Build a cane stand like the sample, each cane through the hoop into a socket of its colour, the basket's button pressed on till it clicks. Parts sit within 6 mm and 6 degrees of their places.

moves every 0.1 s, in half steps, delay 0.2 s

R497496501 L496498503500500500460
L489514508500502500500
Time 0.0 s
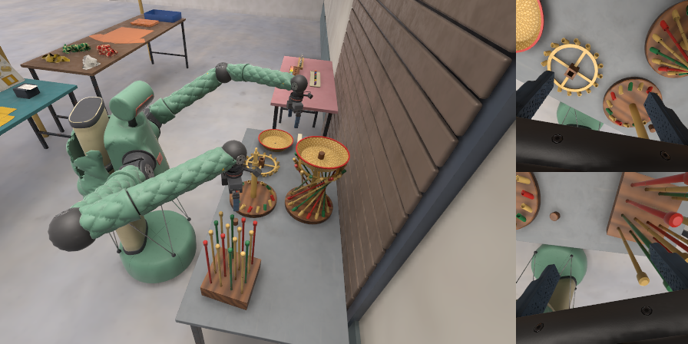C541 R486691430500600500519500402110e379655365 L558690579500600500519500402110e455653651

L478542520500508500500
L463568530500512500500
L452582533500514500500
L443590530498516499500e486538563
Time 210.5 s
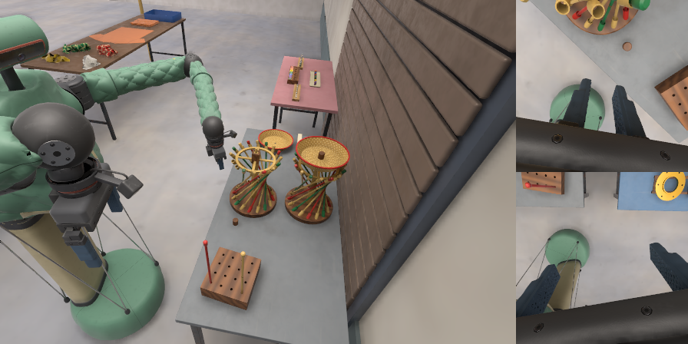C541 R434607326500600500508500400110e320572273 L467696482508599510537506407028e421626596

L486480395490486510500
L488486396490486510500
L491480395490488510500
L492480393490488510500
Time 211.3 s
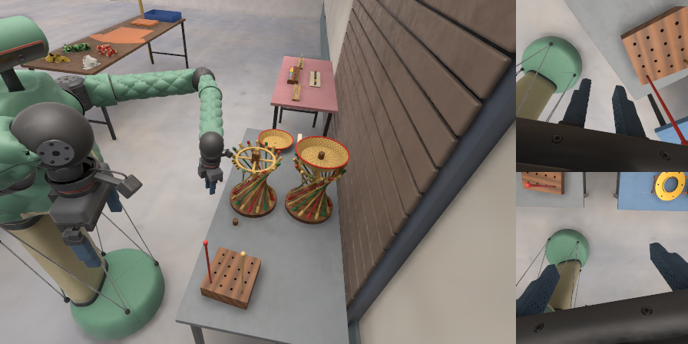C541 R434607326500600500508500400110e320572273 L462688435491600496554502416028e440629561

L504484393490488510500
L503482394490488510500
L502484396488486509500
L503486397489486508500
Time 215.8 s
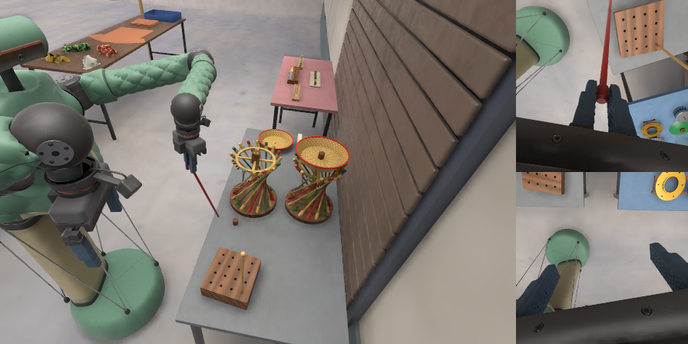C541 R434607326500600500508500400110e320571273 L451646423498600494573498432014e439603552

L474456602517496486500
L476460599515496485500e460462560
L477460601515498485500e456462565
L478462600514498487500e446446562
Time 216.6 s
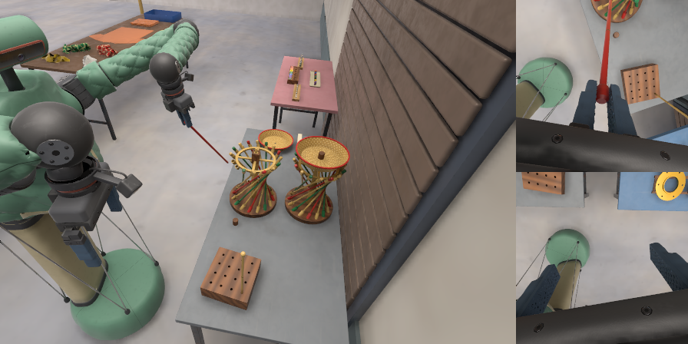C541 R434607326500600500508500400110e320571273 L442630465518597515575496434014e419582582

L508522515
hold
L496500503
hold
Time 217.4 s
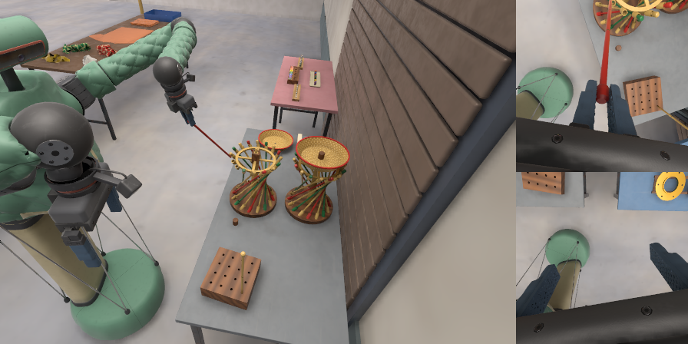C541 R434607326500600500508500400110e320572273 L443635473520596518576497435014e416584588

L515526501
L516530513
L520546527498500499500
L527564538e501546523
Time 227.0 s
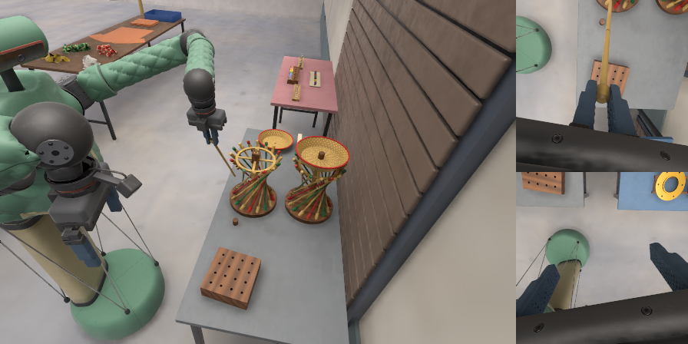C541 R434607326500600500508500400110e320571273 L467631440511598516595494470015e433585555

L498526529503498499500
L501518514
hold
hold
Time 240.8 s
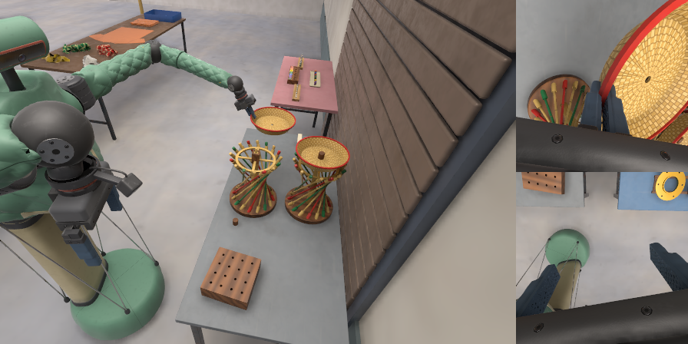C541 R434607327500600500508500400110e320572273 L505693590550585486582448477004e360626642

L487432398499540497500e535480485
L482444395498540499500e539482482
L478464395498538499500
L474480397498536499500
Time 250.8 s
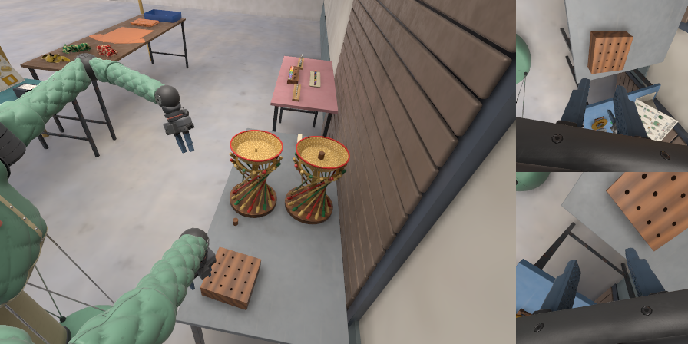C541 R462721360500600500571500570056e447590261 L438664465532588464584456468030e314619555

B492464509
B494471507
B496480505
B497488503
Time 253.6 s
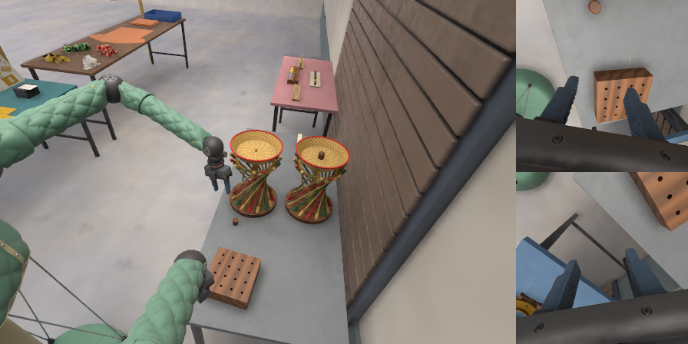C541 R463721344500600500569500573056e452589242 L473716461516597483585478452056e350625520

L522596510510506507500
L517598507510506507500
L512598504510506507500
L507592504510506507500
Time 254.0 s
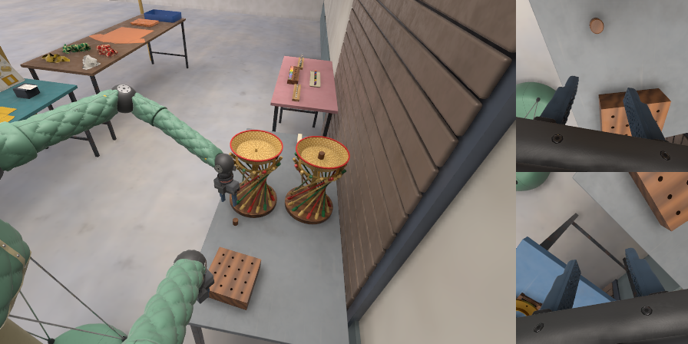C541 R463720344500600500569500573056e452590242 L479738464509599490583487447056e362633514

L505586503511506506500e553546461
L502582501509504505500e551544460
L500572500506504506500
L499556502506504506500
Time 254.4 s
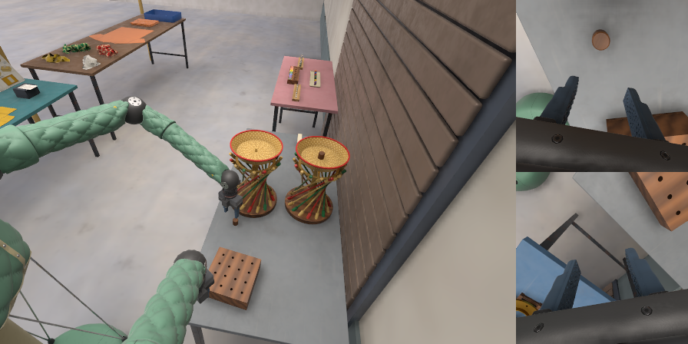C541 R463721344500600500569500573056e452590242 L481756465504600495582494443056e372642507

L498540499
L498516499
L496504498502500501500
hold
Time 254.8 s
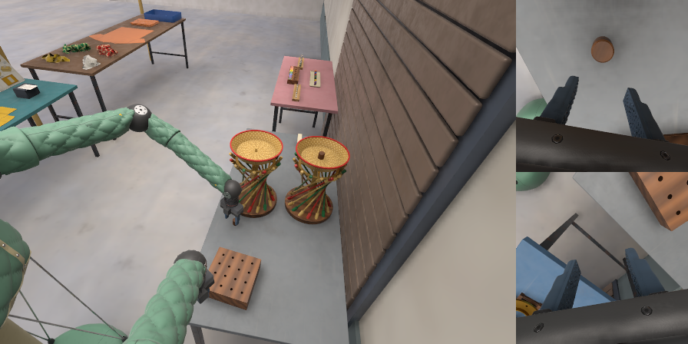C541 R463721344500600500569500573056e452589242 L481770466500600499580499441056e377648502

hold
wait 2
L498494499
L496494498
L496494498
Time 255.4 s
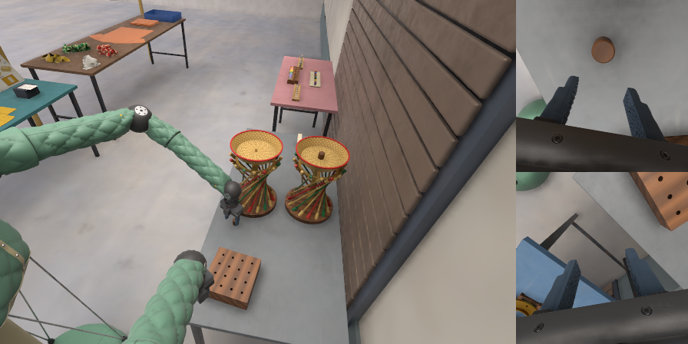C541 R463721343500600500569500573056e452589242 L481770466500600500580500441056e378649502

hold
hold
hold
L507512517
L516526534
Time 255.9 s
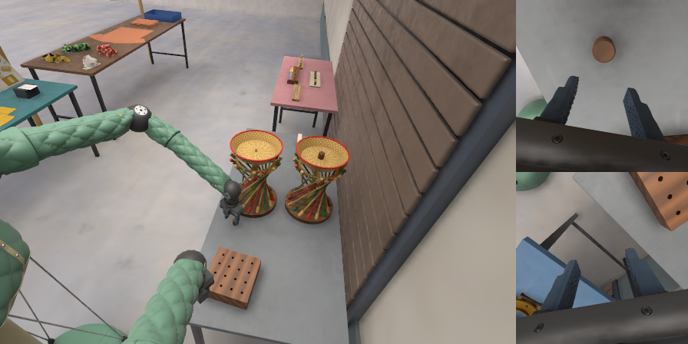C541 R463720344500600500569500573056e452589242 L481770466500600500580500441056e377649502

L518536539501500498500
L516538534
L507538517
L503532504
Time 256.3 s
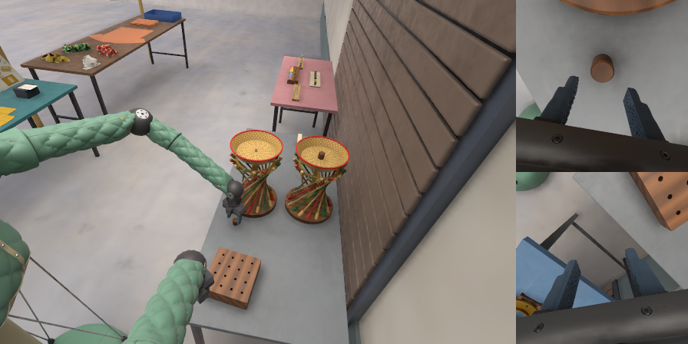C541 R463721343500600500569500573056e452590242 L484775471500600500580500441056e379653500

L498518499
L498504499
hold
L498496499500502500464
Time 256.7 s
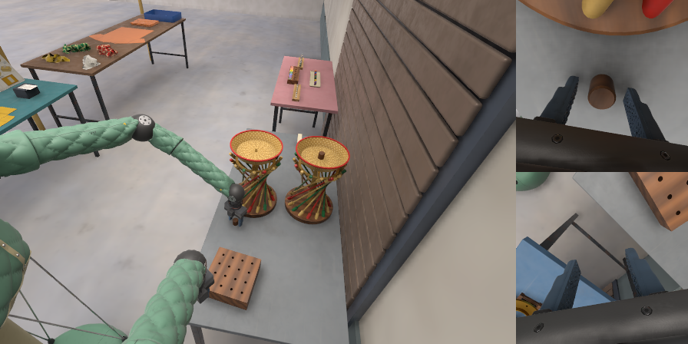C541 R463721344500600500569500573056e452589242 L485783474500600500580500441056e380658498

hold
hold
hold
L497490496
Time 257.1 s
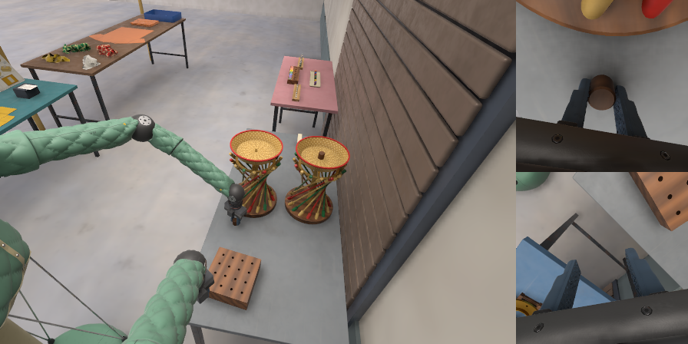C541 R463721344500600500569500573056e452589242 L485783474500600500580500440029e380658498

L496464495500496500500
L495434493500494500500e505468503
L493406487500488500500e502454508
L488392480500480500500
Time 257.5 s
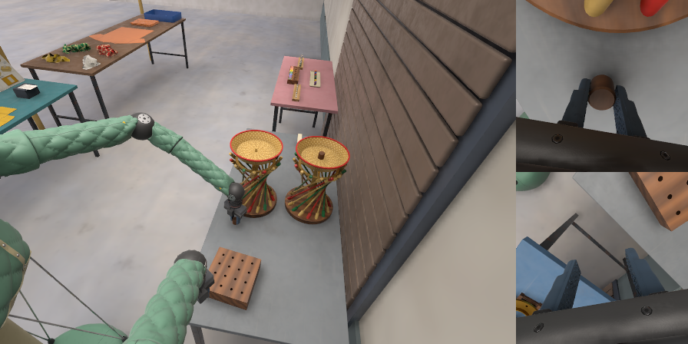C541 R463721344500600500569500573056e452589242 L485778474500600500581500441029e379656499

L488386480500476500500
L488390480499478502500
L490386481499478502500
Re506512510 L492386482499478502500e497450505
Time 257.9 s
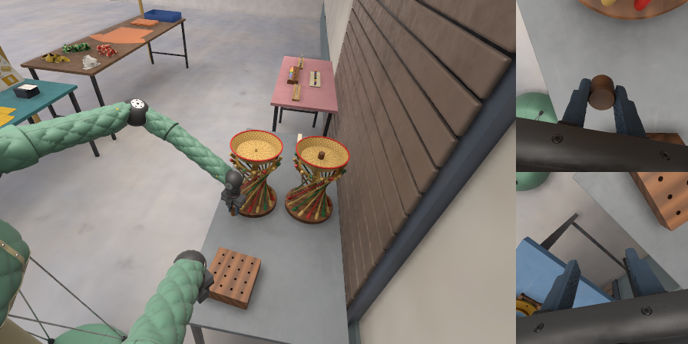C541 R463720343500600500569500573056e452589242 L483756470501600500588499453029e375643505

L493388487500478500500
L497386489500478500500
L497384494500478500500
L499382497499476502500e502458496
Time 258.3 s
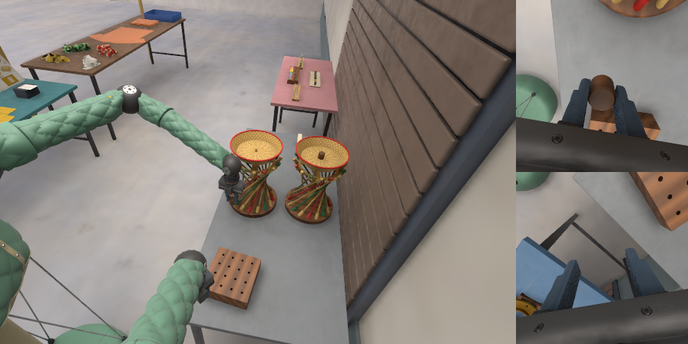C541 R463721344500600500569500573056e452589242 L481733467501600500595499469029e370630509

L502386501499476502500e509456491
L508386507502478501500e507456490
L510390515502478501500e507462490
L514388524500478500500e511464488
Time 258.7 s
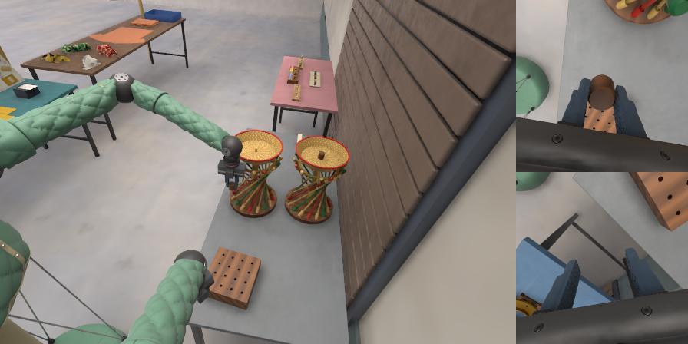C541 R463720344500600500569500573056e452590242 L482708467500600500599500486029e367619510

L519394533500478500500
L525398543500476500500
L533414557500478500500
L541424568500478500500
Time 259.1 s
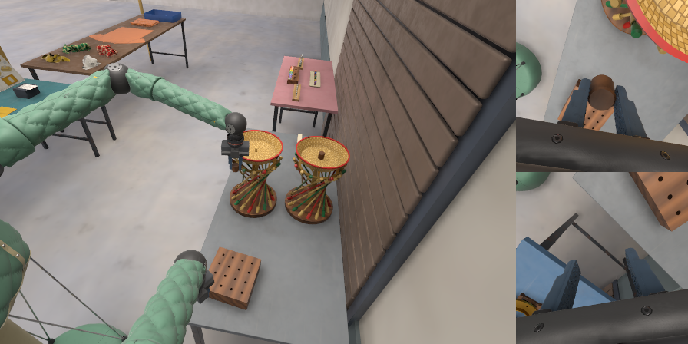C541 R463721344500600500569500573056e452590242 L486685474500600500600500502029e365610510

L546440579502478501500
L548458587503476499500
L548480592503478499500e559510462
L546494595501478498500e566518458
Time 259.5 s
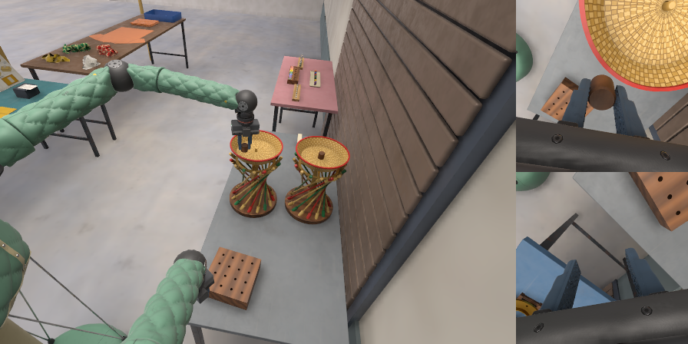C541 R463721344500600500569500573056e452590242 L495671490499600499598501519029e368606507

L540510590501478498500
L531520581503480499500
L519520561503486499500
L508516543503490499500
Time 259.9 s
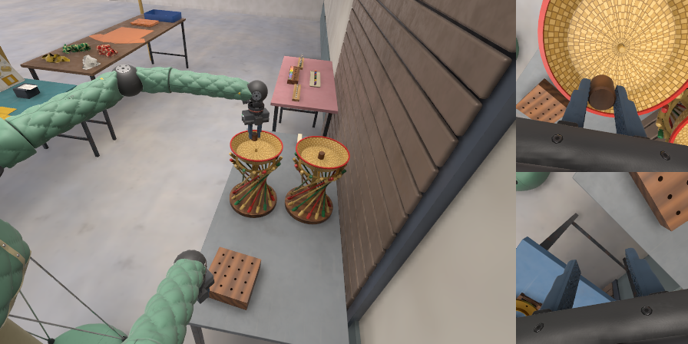C541 R463721344500600500569500573056e452589242 L505672510500600499594501535029e376607502

L499510518
hold
hold
hold
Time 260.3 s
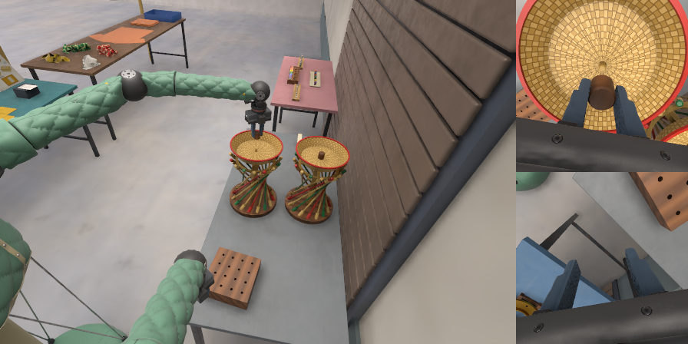C541 R463721344500600500569500573056e452589242 L508675518500600500591500541029e380611499

L500522496
L501550498
L499562497
L499556497
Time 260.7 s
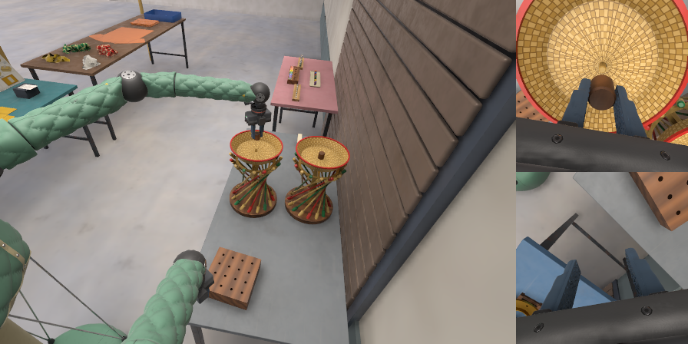C541 R463720343500600500569500573056e452589242 L508679517500600500591500541029e380612499

L497536496
L496522495
L496514495
L497516496
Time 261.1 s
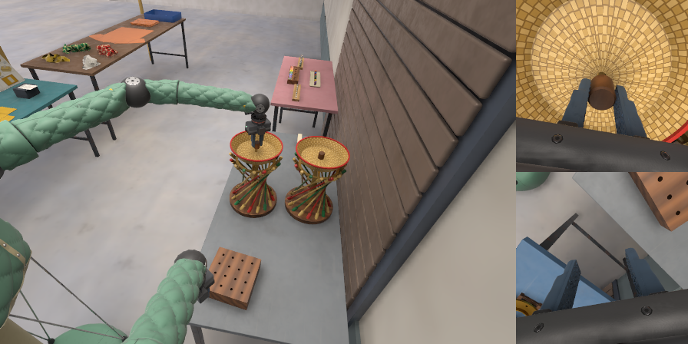C541 R463721344500600500569500573056e452589242 L508690518500600500591500541029e381618499

L499522497
L499524497
L499524497
L499522497
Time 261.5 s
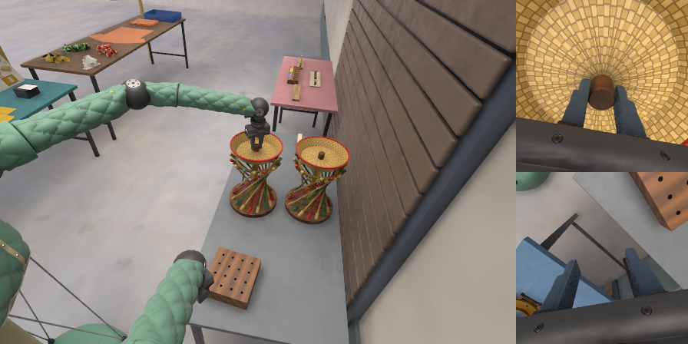C541 R463720344500600500569500573056e452589242 L508694518500600500591500541029e382620499

L499522497
hold
L499514497500500500500
L499508497e521512482
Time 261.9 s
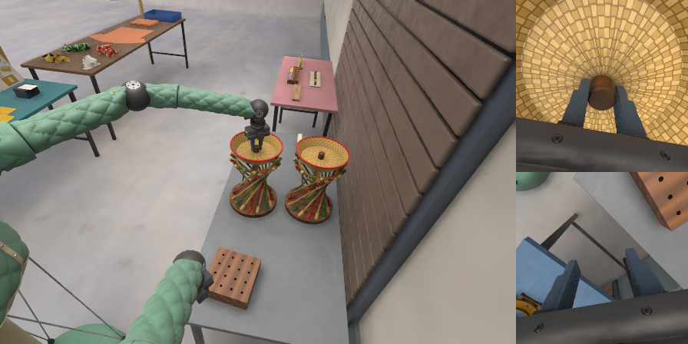C541 R462720343500600500569500573056e452590242 L508696518501600500591499541029e383622499

L499506497e521512482
Le524514481
hold
hold
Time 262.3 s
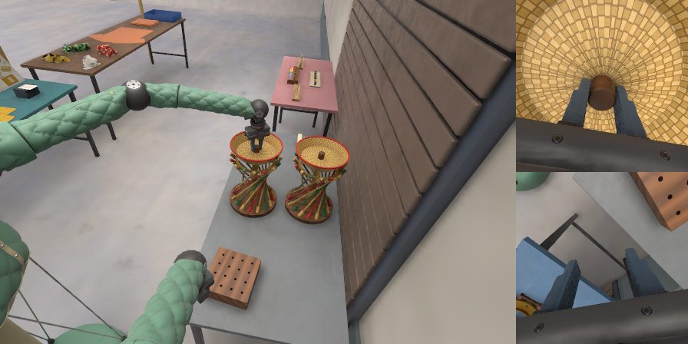C541 R463721344500600500569500573056e452590242 L508696518500600500591500541029e383621499

L499500497500500500509
L499496497
L499492497
L499488497501500498509
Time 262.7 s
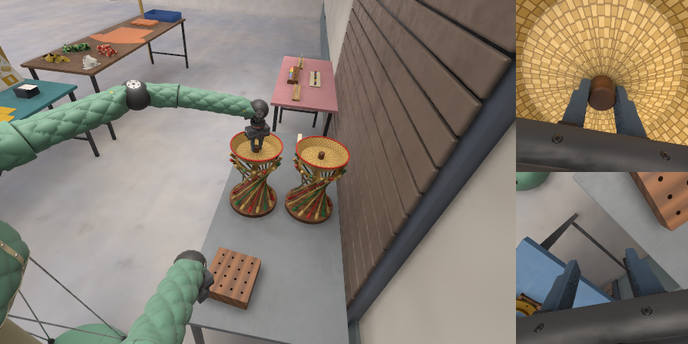C541 R463721344500600500569500573056e452590242 L508696518500600500591500541029e383621499

L499484497
L497480496
hold
L499486497
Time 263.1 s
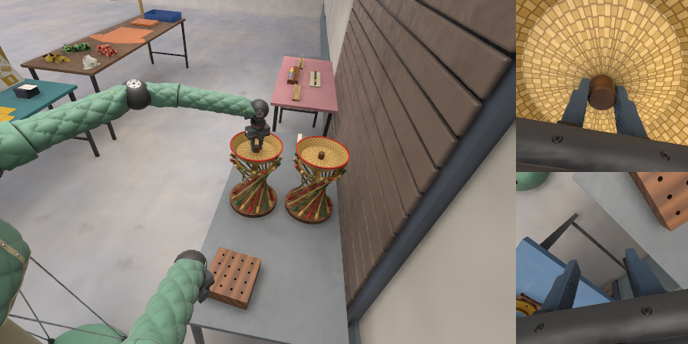C541 R463721344500600500569500573056e452589242 L508695518500600500591500541029e382620499

R497498496
hold
L499492497501500498521
hold
hold
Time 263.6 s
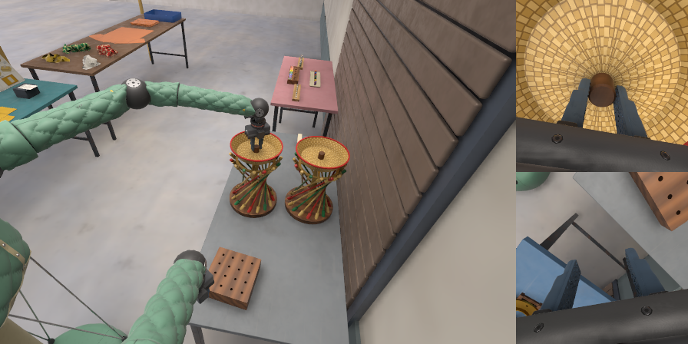C541 R463720343500600500569500573056e452589242 L508694518500600500591500541029e382619499

hold
L497492496
L497470496
L497446496
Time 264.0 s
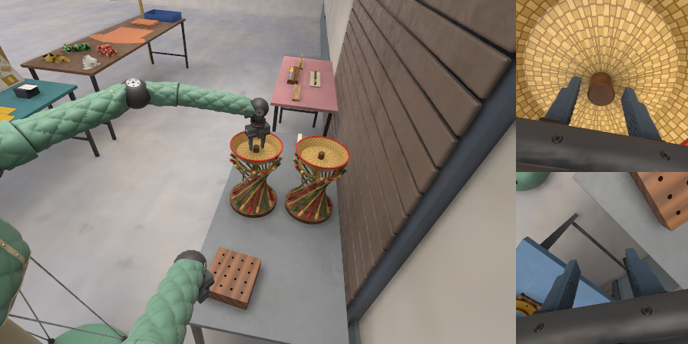C541 R463721343500600500569500573056e452589242 L508694518501600500591499541050e382619500

L496430495
L496426495500500500503
L492428493
L488432489500498500511
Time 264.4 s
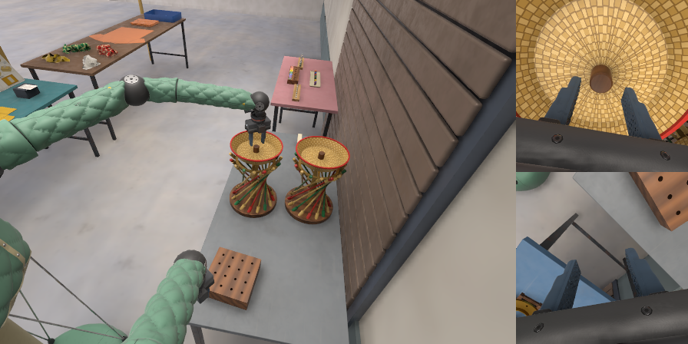C541 R463721344500600500569500573056e452589242 L508685518501600500591499541050e381615500

L475452475500496500500
L462472461500494500506e490486506
L444486444499490502500
L430488428500486500500
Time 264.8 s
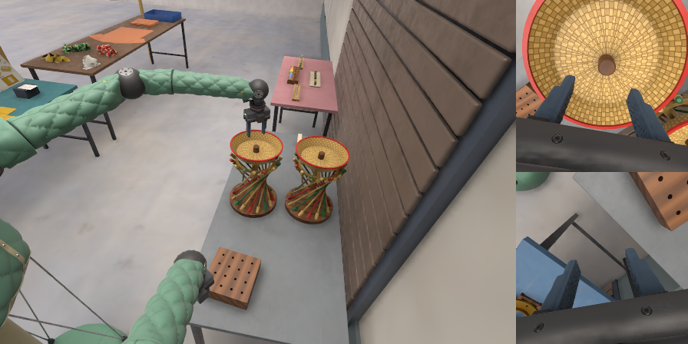C541 R463721343500600500569500573056e452589242 L506672515501600500591499542064e377609502

L422494421500486500500
L422496421499486502500
L423500420499486502500e465494518
L423502420499486502500
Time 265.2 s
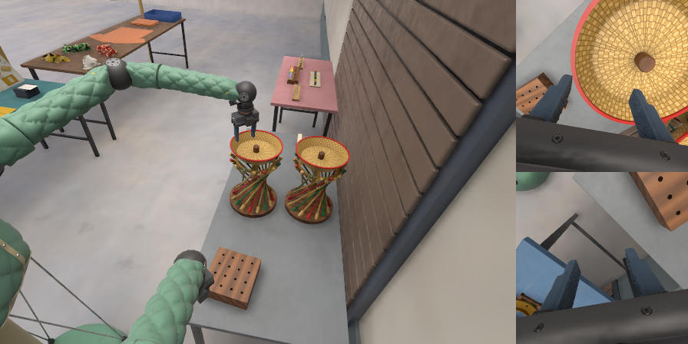C541 R463720344500600500569500573056e451589242 L492670502501600500586499550070e363605510

L425502421499484502500
L425502421497484501500
L421504419497486501500e475500512
L420504420500486500500e479500509
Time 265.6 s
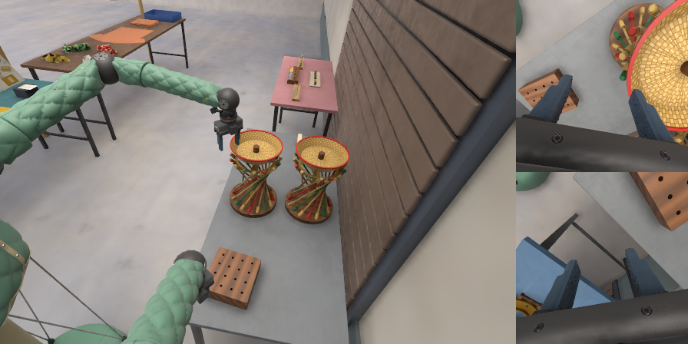C541 R463721343500600500569500573056e452590242 L476671485501600501580499559070e352603516

L423504420500486500500e483500507
L423506420499486502500e485502506
L423504420499486502500e488502505
L424504422499486502500e492498502
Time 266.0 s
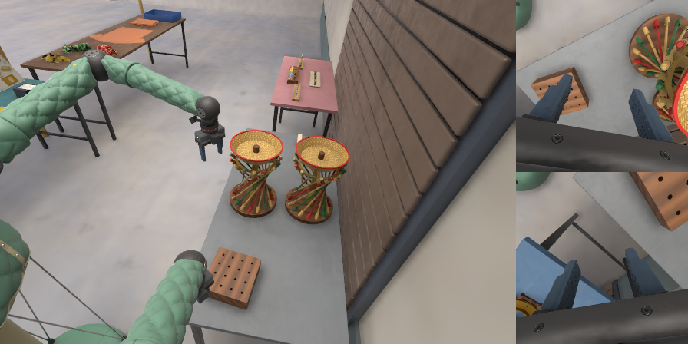C541 R463721343500600500569500573056e452590242 L459673469501600500574499568070e342602519

L429504425499486502500
L436502433500488500500
L449500447500490500500
L466498466499494502500
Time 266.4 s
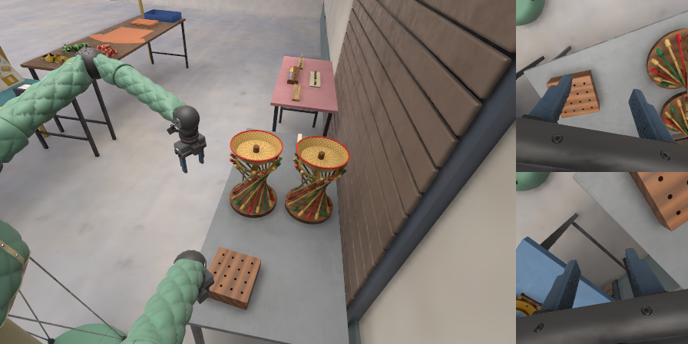C541 R463721343500600500569500573056e452590242 L443674453500600500566499575070e337601521

L484498480
hold
L499498497
hold
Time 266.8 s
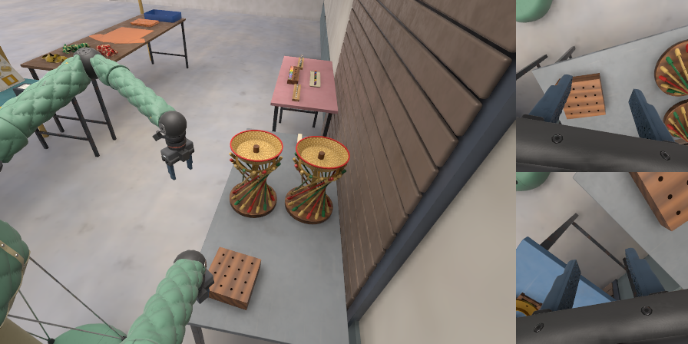C541 R463720343500600500569500573056e452590242 L435674445500600500562500578070e335601522

hold
hold
hold
hold
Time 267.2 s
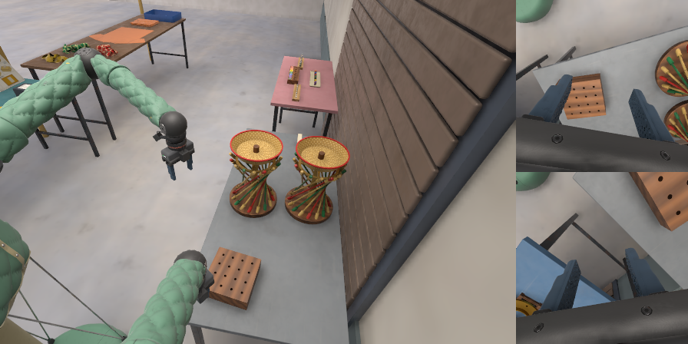C541 R463721344500600500569500573056e452590242 L435675445500600500562500578070e335601522

hold
hold
hold
hold
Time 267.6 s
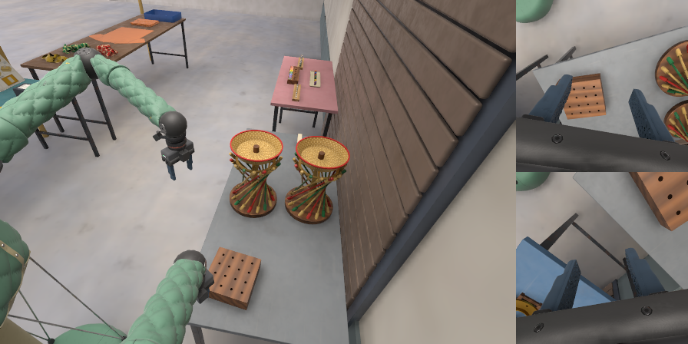C541 R463721343500600500569500573056e452590242 L435675445500600500563500578070e336601522

hold
